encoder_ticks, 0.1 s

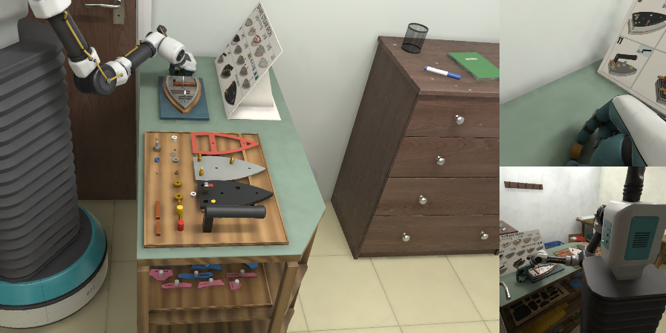R joints 11 16 87 27 -52 31, 551 -283 15, 22 49 -85, 91 -41 0, 16, tips 15 25 125, 15 68 126, 7 44 74, -10 40 66, -22 39 59. Torso joints 405. Base. Camera -980 -1213 979, 74 28 -61, 44 -89 13
2177,2227,3041,2350,1462,2404,16,15,25,125,15,68,126,7,44,74,-10,40,66,-22,39,59,405,0,0,2048

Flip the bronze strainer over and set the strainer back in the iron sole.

2177,2226,3040,2349,1463,2404,10,15,31,125,15,62,126,7,44,74,-10,40,66,-21,39,59,405,0,0,2048
